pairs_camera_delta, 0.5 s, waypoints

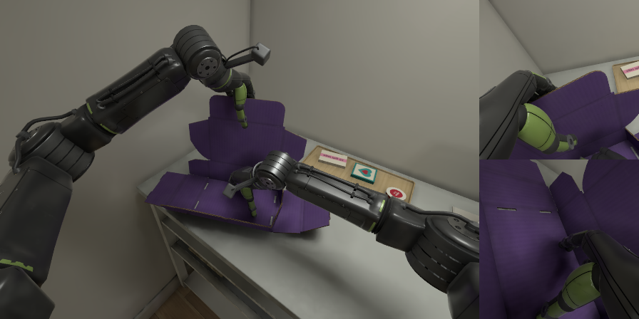R 9 115 658, -1 76 66, -51 -57 65, 96, tips 15 -13 123, 23 106 124, 6 109 125, -10 40 66, -22 39 60. L 21 -115 569, 26 70 66, -24 71 -66, 52, tips 15 -9 125, 21 -76 125, 4 -77 126, -12 -78 122, -27 -88 109. Base. Head 17 39. Camera 521, 0 -77 -63

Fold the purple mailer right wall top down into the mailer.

R: position x=+2 y=+7 z=+3 rotation rx=-1.2 ry=+0.2 rz=-0.4 grip=-1 thumb thumb_x=+1 thumb_y=+1 thumb_z=+0 index index_x=+0 index_y=+0 index_z=+0 middle middle_x=+1 middle_y=-2 middle_z=+1 ring ring_x=+0 ring_y=+0 ring_z=+0 little little_x=+0 little_y=+0 little_z=+0 | L: position x=-11 y=+28 z=-29 rotation rx=-0.2 ry=-0.1 rz=+0.4 grip=-15 thumb thumb_x=+0 thumb_y=-9 thumb_z=+0 index index_x=+0 index_y=+2 index_z=+0 middle middle_x=+0 middle_y=+11 middle_z=+0 ring ring_x=+0 ring_y=+10 ring_z=+0 little little_x=-1 little_y=+1 little_z=+0 | base forward=+0 left=+0 turn_left=+0.0 | head pan=-0.1 tilt=+0.0
